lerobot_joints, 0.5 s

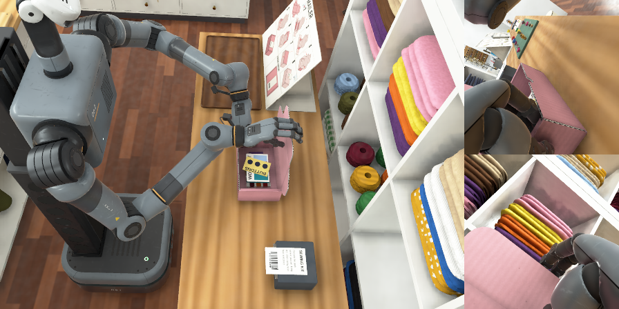R joints 19 8 -36 99 -61 -45 70, 647 -15 1050, 85 0 -53, 53 0 85, 60, tips 17 9 124, 27 85 125, 6 85 124, -16 85 121. L joints 21 50 -31 115 78 -56 -61, 536 106 874, 37 -15 -92, 9 99 -12, 4, tips 17 -37 123, 24 -57 124, 6 -57 124, -13 -56 121. Torso joints 655. Base. Camera 439 -703 1991, 4 55 -83, 100 1 5
{"right_j1.pos": 18.5, "right_j2.pos": 7.9, "right_j3.pos": -36.1, "right_j4.pos": 98.9, "right_j5.pos": -61.0, "right_j6.pos": -45.5, "right_j7.pos": 69.9, "right_grip.pos": 62, "right_thumb_x.pos": 16.9, "right_thumb_y.pos": 8.6, "right_thumb_z.pos": 123.5, "right_index_x.pos": 27.0, "right_index_y.pos": 84.7, "right_index_z.pos": 124.5, "right_middle_x.pos": 5.6, "right_middle_y.pos": 84.6, "right_middle_z.pos": 124.3, "right_ring_x.pos": -16.0, "right_ring_y.pos": 85.1, "right_ring_z.pos": 121.1, "left_j1.pos": 21.3, "left_j2.pos": 50.0, "left_j3.pos": -31.2, "left_j4.pos": 114.9, "left_j5.pos": 77.9, "left_j6.pos": -56.4, "left_j7.pos": -60.9, "left_grip.pos": 4, "left_thumb_x.pos": 16.7, "left_thumb_y.pos": -36.8, "left_thumb_z.pos": 123.0, "left_index_x.pos": 24.4, "left_index_y.pos": -57.4, "left_index_z.pos": 124.2, "left_middle_x.pos": 5.6, "left_middle_y.pos": -56.8, "left_middle_z.pos": 124.5, "left_ring_x.pos": -13.4, "left_ring_y.pos": -56.2, "left_ring_z.pos": 121.3, "t1.pos": 654.8, "forward.pos": 0.0, "left.pos": 0.0, "turn_left.pos": 0.0}

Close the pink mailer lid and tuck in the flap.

{"right_j1.pos": 20.4, "right_j2.pos": 18.8, "right_j3.pos": -41.8, "right_j4.pos": 89.6, "right_j5.pos": -93.5, "right_j6.pos": -47.3, "right_j7.pos": 110.9, "right_grip.pos": 62, "right_thumb_x.pos": 16.9, "right_thumb_y.pos": 8.3, "right_thumb_z.pos": 123.5, "right_index_x.pos": 26.9, "right_index_y.pos": 84.9, "right_index_z.pos": 124.5, "right_middle_x.pos": 5.6, "right_middle_y.pos": 84.7, "right_middle_z.pos": 124.3, "right_ring_x.pos": -15.9, "right_ring_y.pos": 84.4, "right_ring_z.pos": 121.1, "left_j1.pos": 21.4, "left_j2.pos": 49.9, "left_j3.pos": -31.1, "left_j4.pos": 114.7, "left_j5.pos": 78.0, "left_j6.pos": -56.4, "left_j7.pos": -60.9, "left_grip.pos": 0, "left_thumb_x.pos": 20.6, "left_thumb_y.pos": -63.1, "left_thumb_z.pos": 110.6, "left_index_x.pos": 23.4, "left_index_y.pos": -42.4, "left_index_z.pos": 118.1, "left_middle_x.pos": 5.6, "left_middle_y.pos": -48.2, "left_middle_z.pos": 120.5, "left_ring_x.pos": -13.4, "left_ring_y.pos": -51.1, "left_ring_z.pos": 119.8, "t1.pos": 654.6, "forward.pos": 0.0, "left.pos": 0.0, "turn_left.pos": 0.0}
